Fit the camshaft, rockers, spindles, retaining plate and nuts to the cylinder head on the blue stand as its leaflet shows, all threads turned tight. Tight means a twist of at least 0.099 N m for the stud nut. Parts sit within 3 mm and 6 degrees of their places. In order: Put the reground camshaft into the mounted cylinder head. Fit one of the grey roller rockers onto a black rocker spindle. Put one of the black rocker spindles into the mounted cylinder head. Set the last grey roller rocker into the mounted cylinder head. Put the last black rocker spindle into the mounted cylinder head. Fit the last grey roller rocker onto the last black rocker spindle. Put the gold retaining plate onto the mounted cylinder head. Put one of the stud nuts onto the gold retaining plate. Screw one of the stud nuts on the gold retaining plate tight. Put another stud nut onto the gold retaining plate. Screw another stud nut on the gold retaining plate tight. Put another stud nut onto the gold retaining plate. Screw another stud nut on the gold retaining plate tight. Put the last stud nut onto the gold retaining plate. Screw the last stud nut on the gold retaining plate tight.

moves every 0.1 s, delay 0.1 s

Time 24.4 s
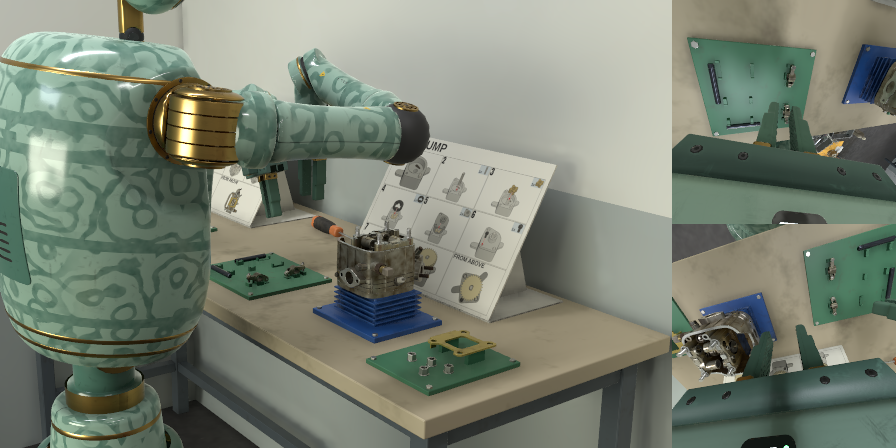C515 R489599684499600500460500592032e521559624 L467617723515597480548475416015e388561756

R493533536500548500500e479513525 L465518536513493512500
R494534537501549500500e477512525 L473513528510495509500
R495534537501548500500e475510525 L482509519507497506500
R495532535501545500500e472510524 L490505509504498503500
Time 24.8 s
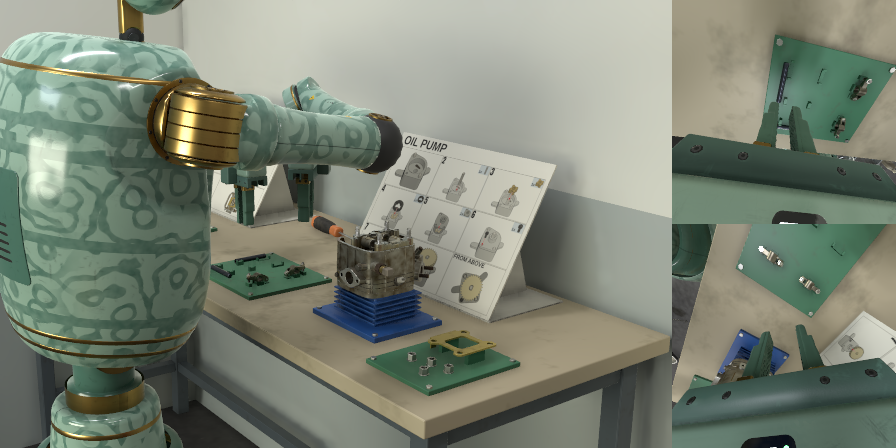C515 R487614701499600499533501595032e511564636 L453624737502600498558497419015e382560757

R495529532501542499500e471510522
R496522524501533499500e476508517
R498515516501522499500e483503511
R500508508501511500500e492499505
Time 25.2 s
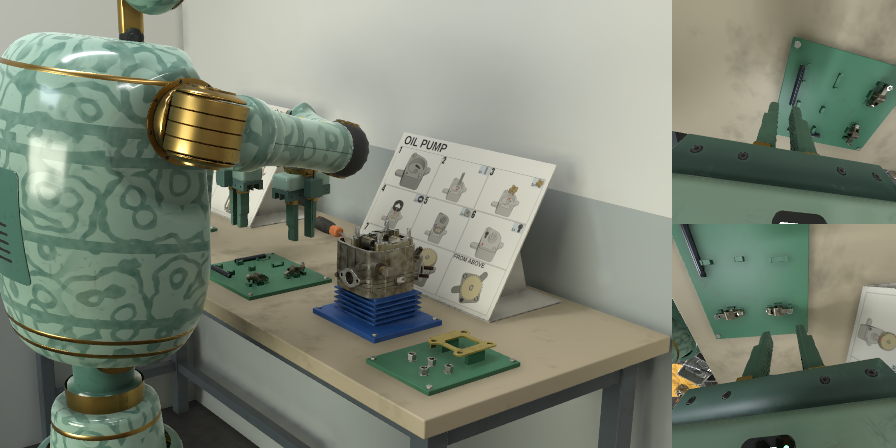C515 R484626713500600499578501563032e499567644 L452625739500600500559500419015e382560756

R501502502501503500500
hold
R500499500
L500499500
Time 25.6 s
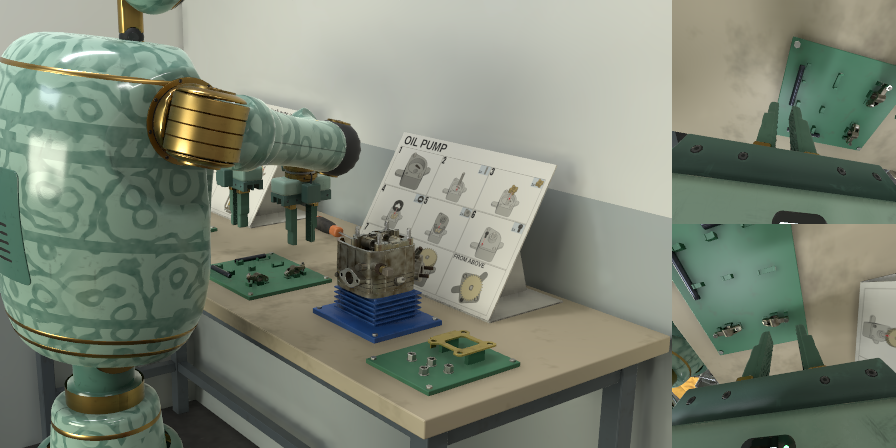C515 R485627714500600500582500558032e499566644 L452625739500600500559500419015e382560756

hold
hold
R500498500
hold
R499499499
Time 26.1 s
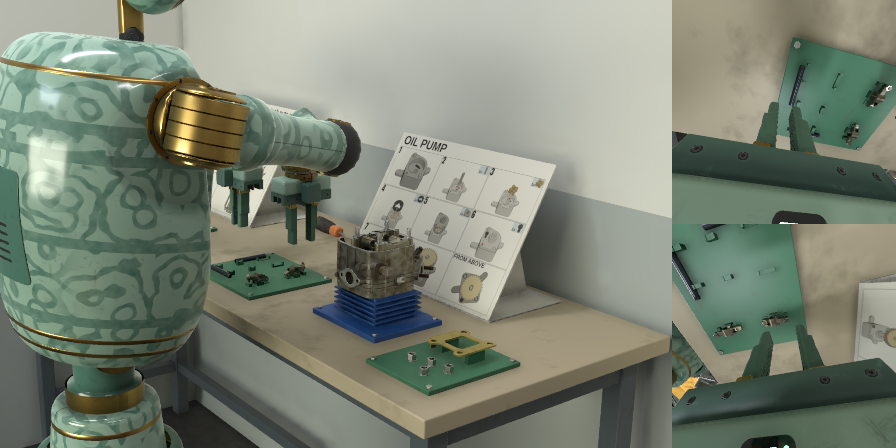C515 R485627714500600500581500558032e499566644 L452625739500600500559500419015e382560756

hold
hold
R501508500
R503516499
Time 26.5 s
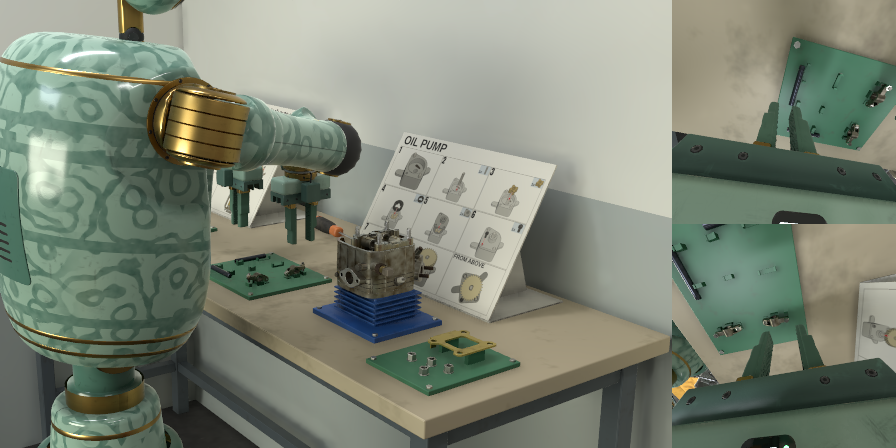C515 R485628714500600500582500558032e499567644 L452625739500600500559500419015e382560756

R503518499
R502516499
R500513500
R500509500
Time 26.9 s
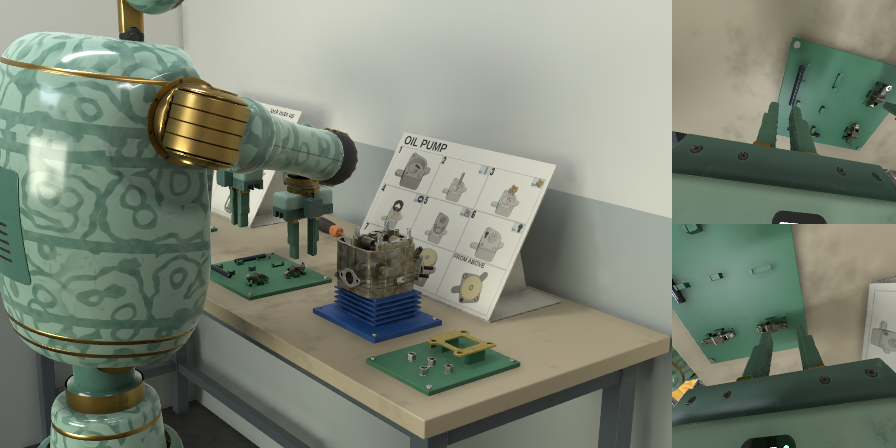C515 R486636714500600500582500558032e497571644 L452625739500600500559500419015e382560756

R500508500
R501508499
hold
R500501500
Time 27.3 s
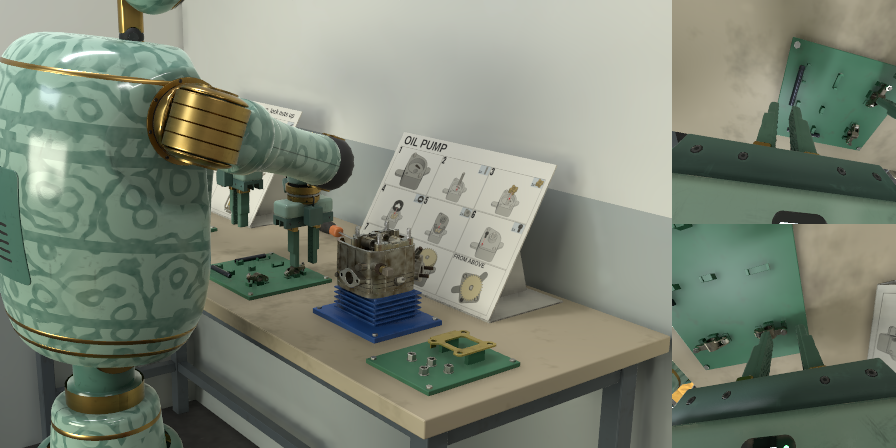C515 R486639714500600500581500558032e496572644 L452625739500600500559500419015e382560756

hold
hold
R500499500
R500498500
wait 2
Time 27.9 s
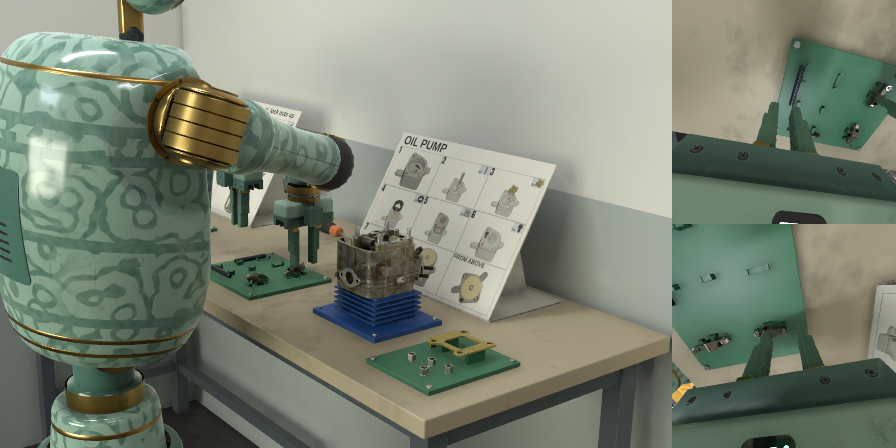C515 R486638714500600500581500558032e496572644 L452625739500600500559500419015e382560756

R500499499501500500481
hold
R500499499500500500500
R499499500
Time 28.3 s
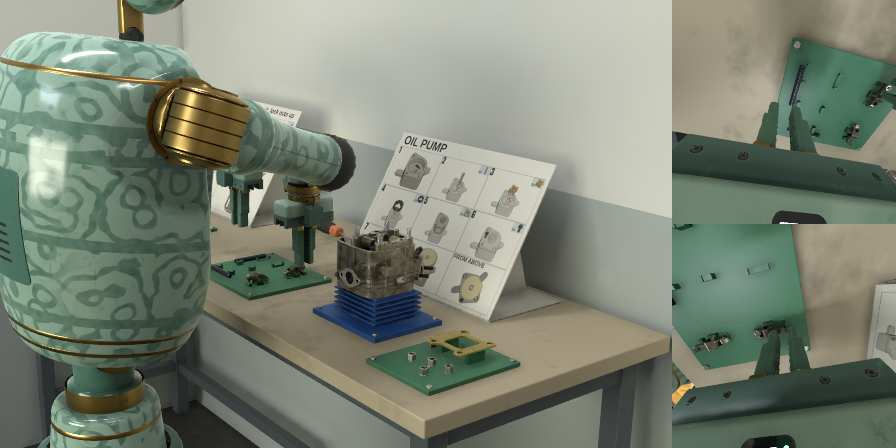C515 R486638714500600501581500558013e497572643 L452625739500600500559500419015e382560756

hold
hold
hold
R500500499500500500497
hold
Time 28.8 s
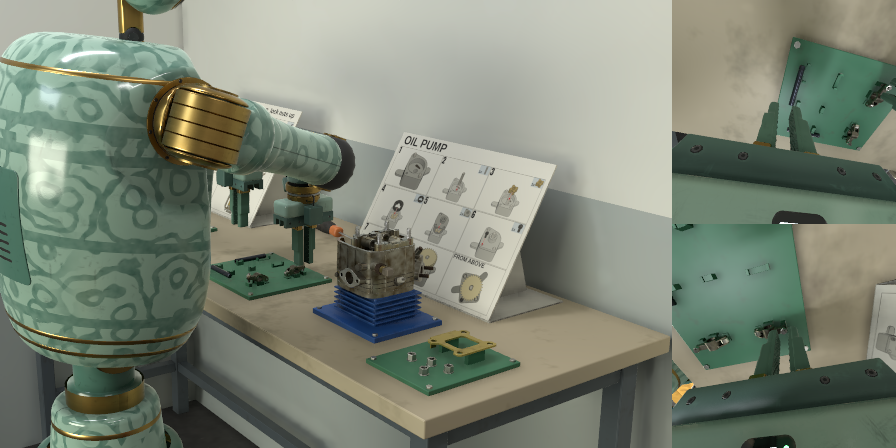C515 R486638714500600500581500558013e497572644 L452625739500600500559500419015e382560756

hold
R500499500500500500497
hold
hold
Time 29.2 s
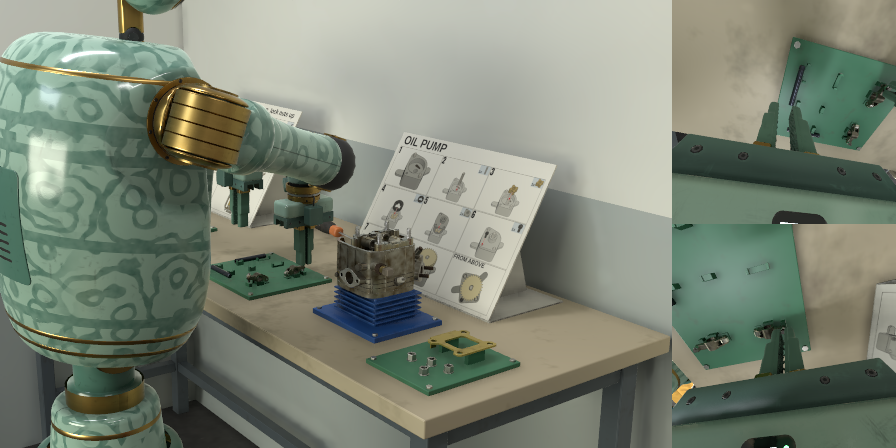C515 R486638714500600500581500558004e497572644 L452625739500600500559500419015e382560756

hold
hold
R499499500500500500497
hold
hold
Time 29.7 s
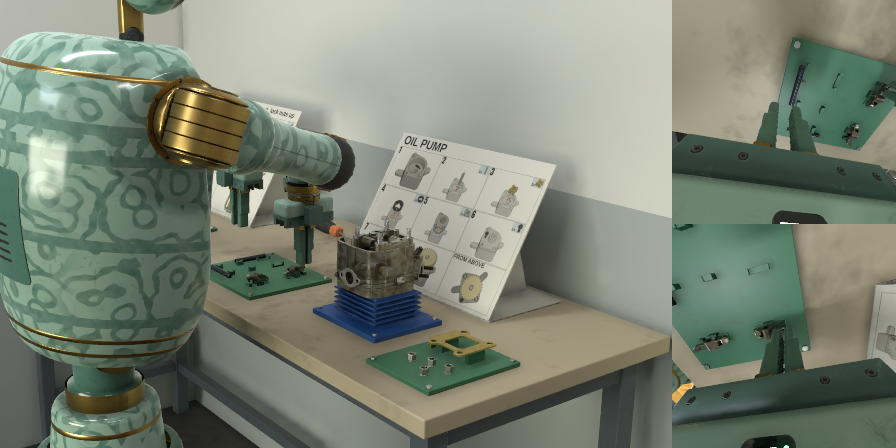C515 R486638714500600500581500558004e497572644 L452625739500600500559500419015e382560756

R500500499500500500504
hold
hold
hold
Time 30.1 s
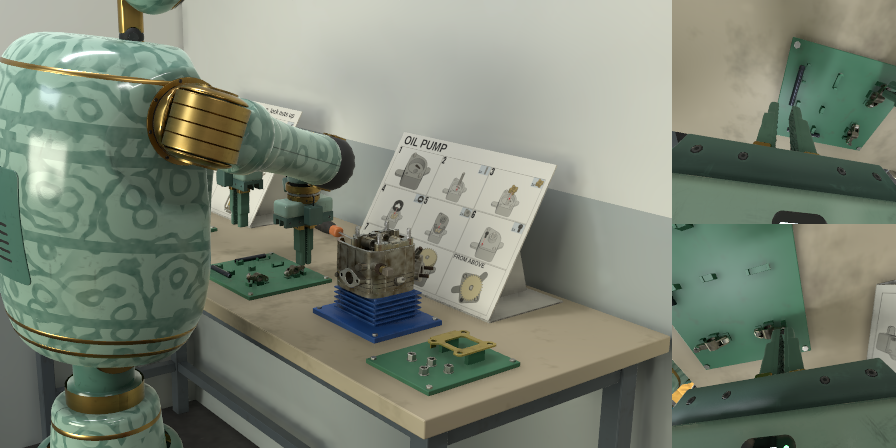C515 R486638714500600500581500558004e497572644 L452625739500600500559500419015e382560756

hold
R500491500 L503504495
R501481499 L506508491
R503475496 L506509490
R506470492 L505508492
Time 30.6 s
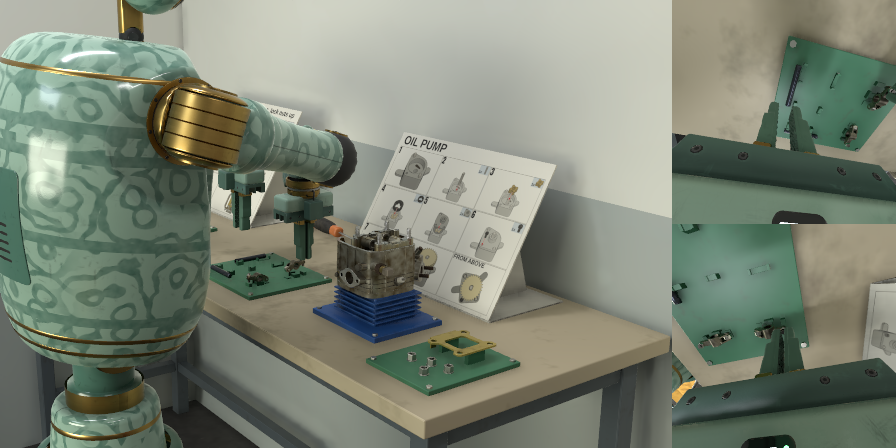C515 R486633714500600500581500558004e500569643 L454627737500600500559500419015e385561756

R509461487 L503504495
R513452483
R517450478
R521452473
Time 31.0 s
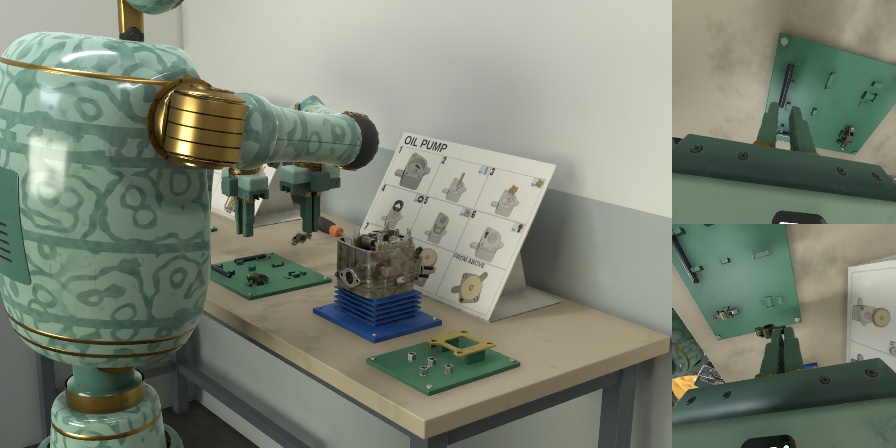C515 R491615708500600501581500558004e511558637 L455629735500600500559500419015e386562756

R527459468
R532466463499500500500
R534473459
R536478457
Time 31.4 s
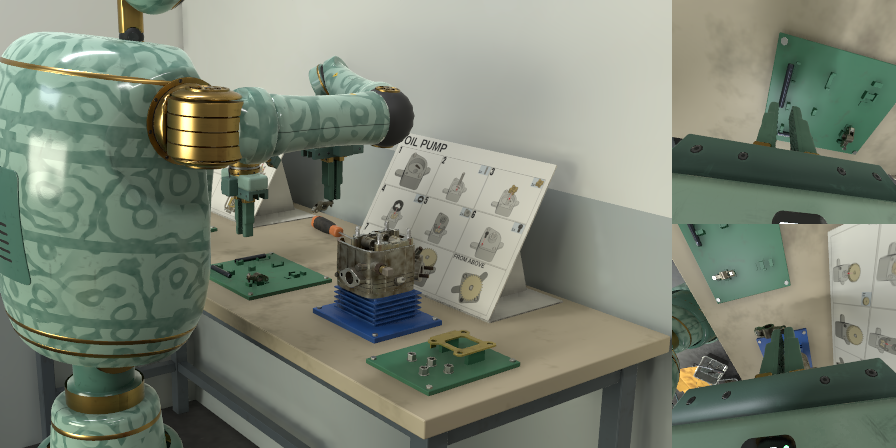C515 R503598693500600501581499558004e524548621 L455629735500600500559500419015e386562756

R537485454e523494454
R536493453
R537499452
R537501451
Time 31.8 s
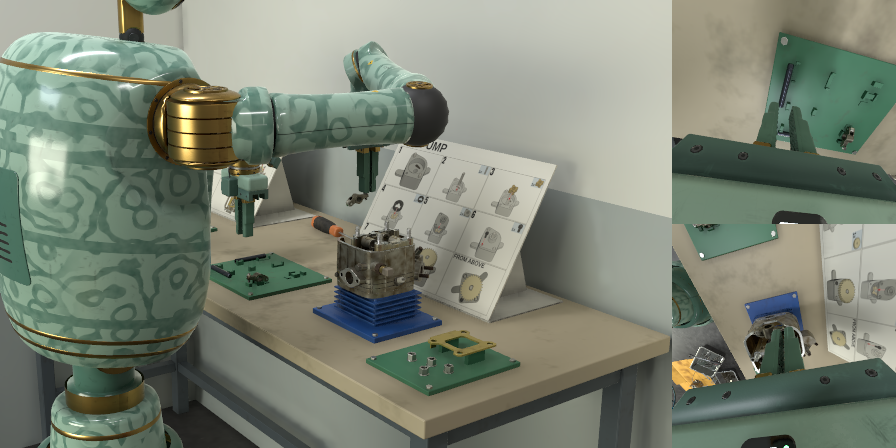C515 R519593673500600501581500558004e532547600 L455629735500600500559500419015e386562756

R535502453
R532502457
R525502466
R517502477
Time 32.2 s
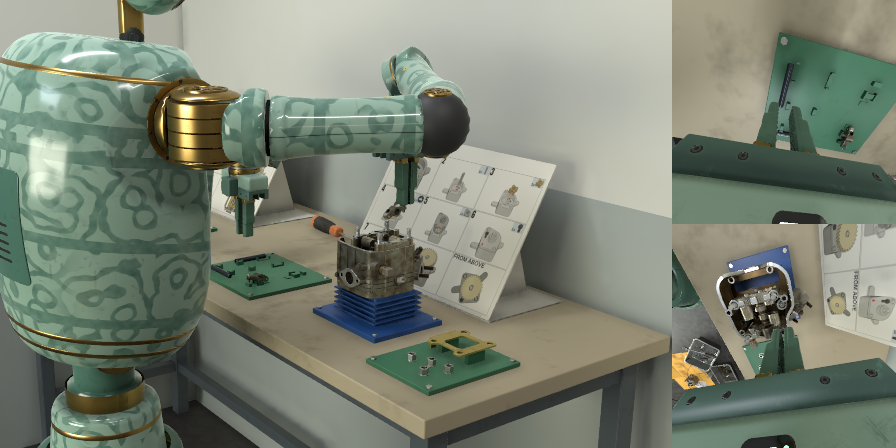C515 R533594654499600501581500558004e535547581 L455629735501600500559500419015e386562756

R508501489
R502499497
R500499500
hold
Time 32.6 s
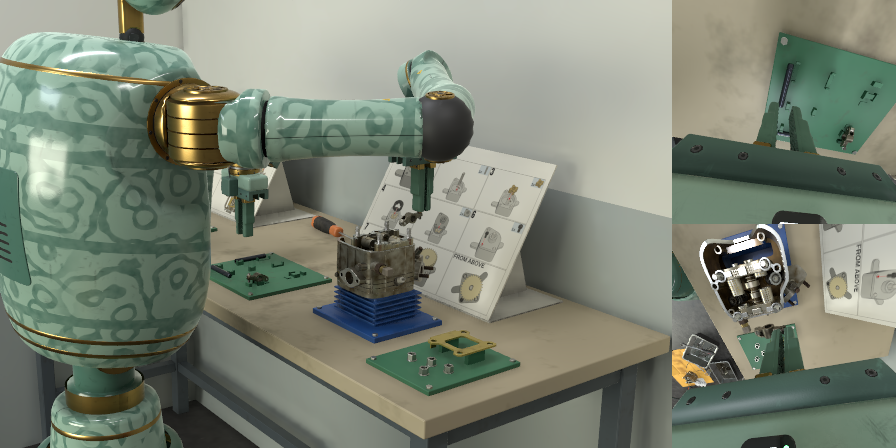C515 R537594650500600500581500558004e535547578 L455629735500600500559500419015e386562756

hold
hold
L500511501
L501523501500500501500
L501525501
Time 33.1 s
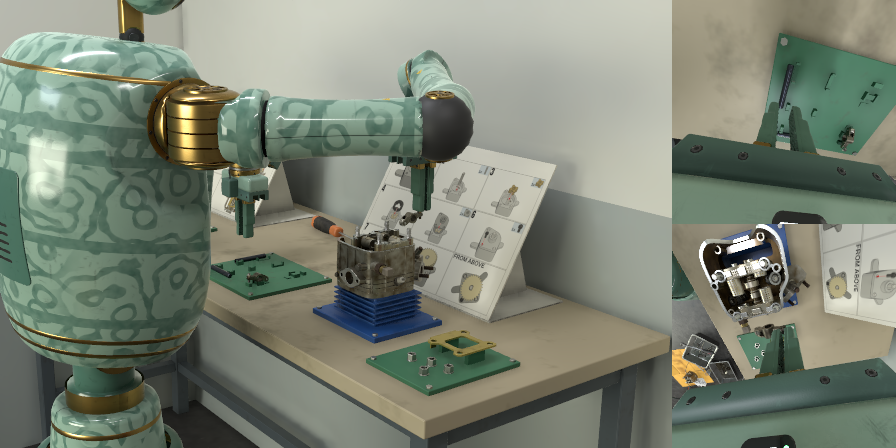C515 R537594650500600500581500558004e535547578 L455632735500600500559500419015e387565756

L501521501
L500517501
L499514500
L500507500
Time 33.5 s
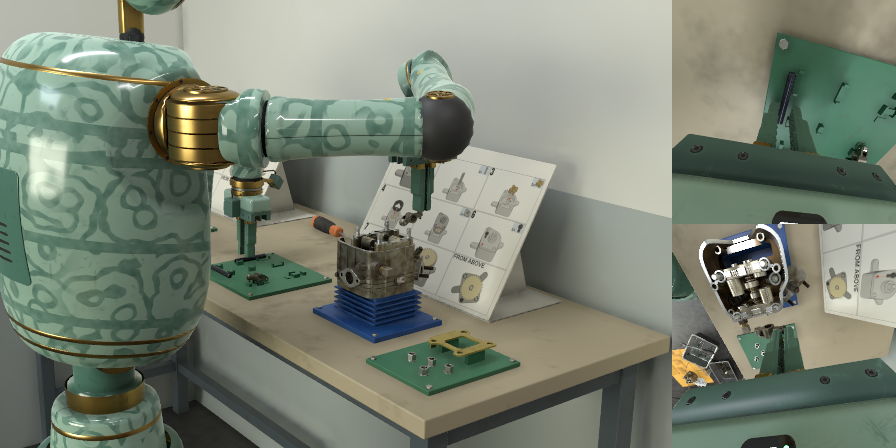C515 R537594650500600500581500558004e535547578 L455642736499600500559500419015e388569755

hold
L500499500
L499499500500500500485
hold
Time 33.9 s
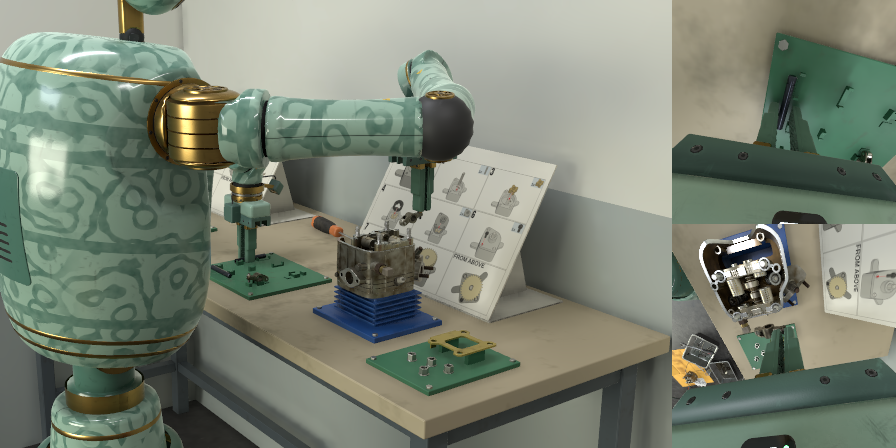C515 R537594650500600500581500558004e535547578 L456643736500600500559500419015e388569755

hold
hold
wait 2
L500489499
L501479498500502500500
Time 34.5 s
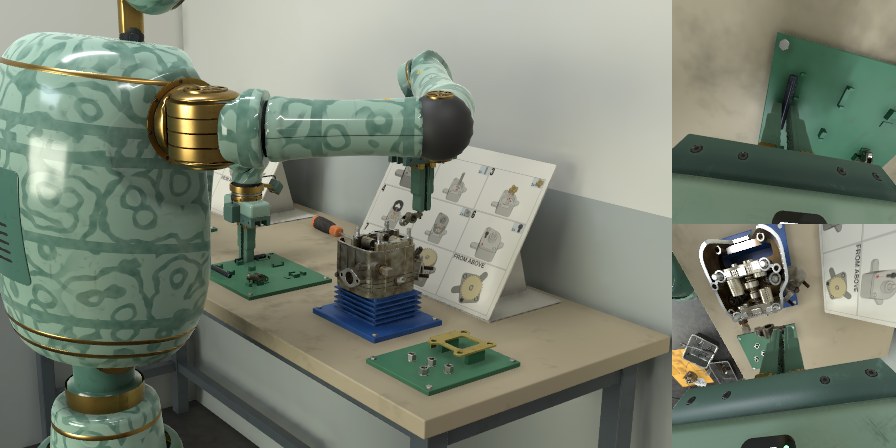C515 R537594650500600500581500558004e535547578 L455642736499600500559500419009e388568755

L506474492500510500500
L513472485500520500500
L522469476499532500500
L527466470499541500500
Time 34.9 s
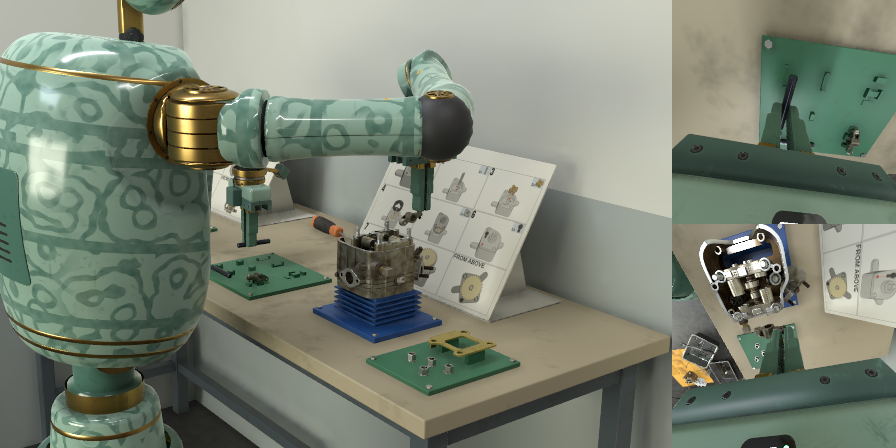C515 R537594650500600500581500558004e535547578 L459630731500600500540500408009e394564755

L529465467500544501500
L530464466500545500500
L531464466500545500500
L531466466500543500500
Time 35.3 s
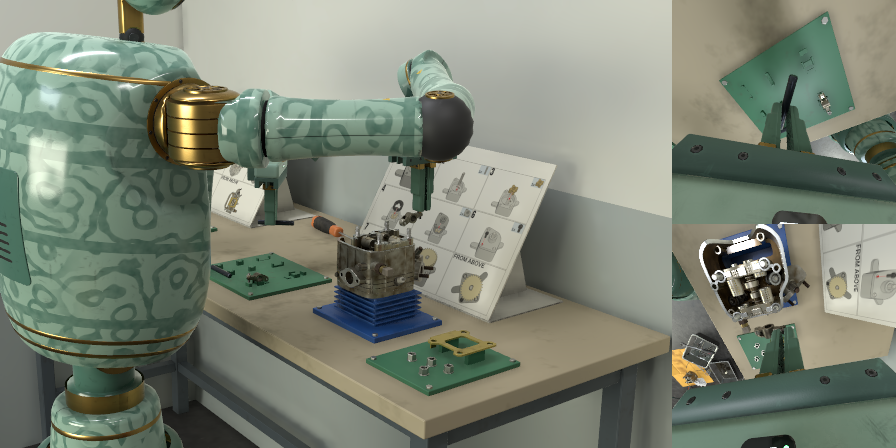C515 R537594650500600500581500558004e535547578 L472615716500600501473501404009e412559752

L532469466502538498500
L532474467505530495500
L533478466507523492500
L535482466509517490500
